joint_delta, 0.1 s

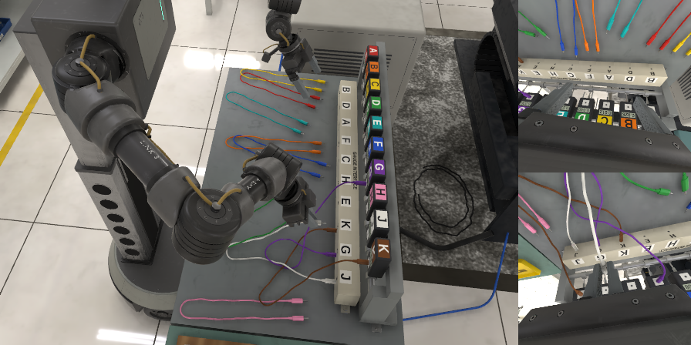R joints 80 46 -104 112 -55 -40 145, 552 -284 180, 50 2 -87, -3 100 0, 11. L joints 91 33 -113 122 -57 -42 156, 527 177 225, 53 -14 -84, 25 97 0, 110. Torso joints 929. Base. Camera 473 -879 1178, -6 59 -81, 99 11 1

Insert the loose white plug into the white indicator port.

R513483499394540565428489 L500502500498502501496500 B500500500
